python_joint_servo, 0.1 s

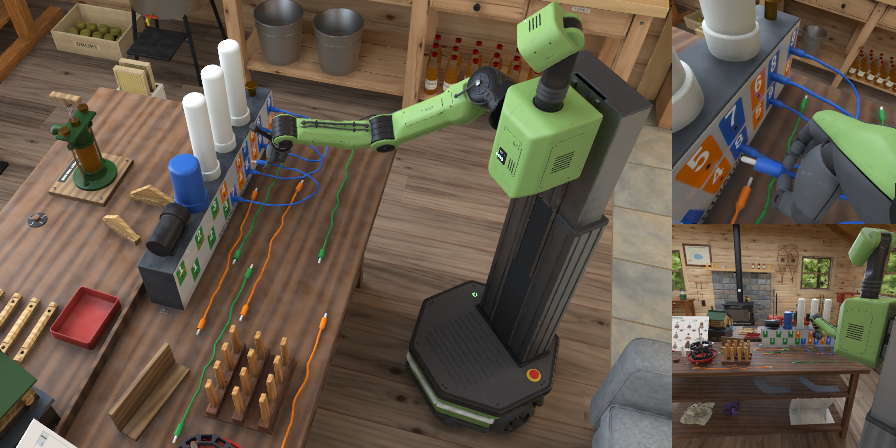R joints 37 31 67 -102 119, 571 -499 913, 43 3 -90, -60 -74 -30, 0, tips 17 36 106, 19 54 108, 7 45 62, -10 43 55. Torso joints 726. Base. Camera 1006 879 2345, -28 -58 -76, -90 43 0
arm.servo_j([0.654, 0.544, 1.176, -1.776, 2.073])
arm.gripper.move(0.000)
arm.move_thumb(0.017, 0.036, 0.106)
arm.move_index(0.019, 0.054, 0.108)
arm.move_middle(0.007, 0.045, 0.062)
arm.move_ring(-0.010, 0.043, 0.055)
torso.move(0.726)
base.move(0.000, 0.000, 0.000)

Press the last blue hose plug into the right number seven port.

arm.servo_j([0.650, 0.565, 1.091, -1.692, 2.126])
arm.move_thumb(0.019, 0.045, 0.102)
arm.move_index(0.021, 0.046, 0.104)
arm.move_ring(-0.010, 0.042, 0.056)
